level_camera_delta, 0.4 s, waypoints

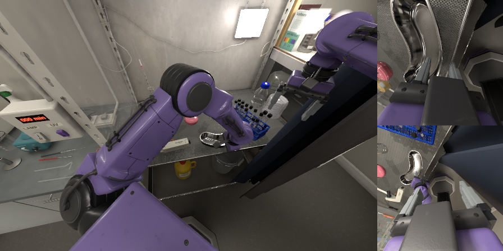R 344 287 333, 0 100 0, 83 0 -56, 94. L 196 585 380, -6 95 32, 18 32 -93, 45. Camera 616, 0 74 67, 100 0 0

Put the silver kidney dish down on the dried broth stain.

R500500499 L500499500500500500460
